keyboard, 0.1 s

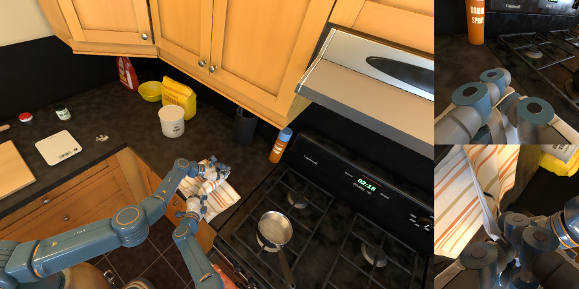R -10 844 448, 20 34 92, -34 -86 39, 0, tips 0 4 110, 23 0 115, -22 -8 110. L 103 823 568, 92 33 19, 27 -23 -94, 0, tips 0 -1 113, 22 -5 118, -22 -4 117. Camera 1870, 6 74 67, 100 -8 0

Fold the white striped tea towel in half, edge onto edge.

R> d1 f2 s1 j1 L> d1 f2 s2
